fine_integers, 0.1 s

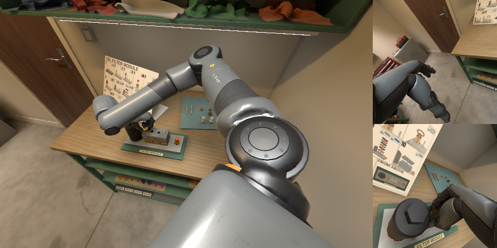R 541 -248 118, 0 0 -100, -13 -99 0, 14, tips 18 31 123, 25 59 124, 6 64 125, -13 41 57. L 543 272 254, 0 0 -100, -100 0 0, 96, tips 17 13 122, 29 -106 123, 6 -107 125, -18 -107 121. Base. Head -48 48. Camera 104 -58 624, 45 -50 -74, -74 -67 0
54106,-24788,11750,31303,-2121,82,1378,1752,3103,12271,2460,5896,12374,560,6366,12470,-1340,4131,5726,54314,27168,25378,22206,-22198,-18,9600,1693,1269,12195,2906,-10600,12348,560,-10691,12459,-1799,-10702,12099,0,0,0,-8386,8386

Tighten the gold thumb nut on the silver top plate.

53918,-24716,11733,31365,-823,81,117,1753,3146,12220,2460,5950,12325,560,6420,12417,-1324,4068,5772,54129,27253,25461,22210,-22206,-6,9600,1693,1269,12195,2906,-10600,12348,560,-10691,12459,-1799,-10702,12099,0,0,0,-8383,8386
